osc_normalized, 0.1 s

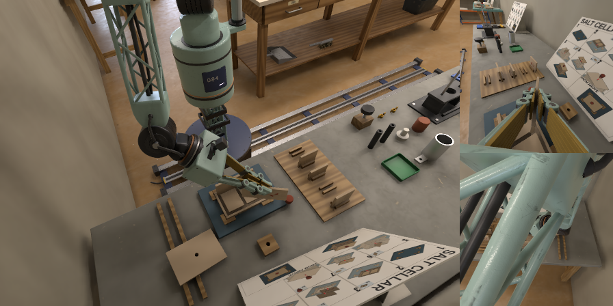R 816 -129 926, 42 65 -63, 83 -55 -1, 7. Camera 1120 -336 1575, -57 21 -79, 43 90 -7

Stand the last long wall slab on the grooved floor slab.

[-0.009, -0.043, -0.011, -0.008, -0.009, 0.108, 1.00]
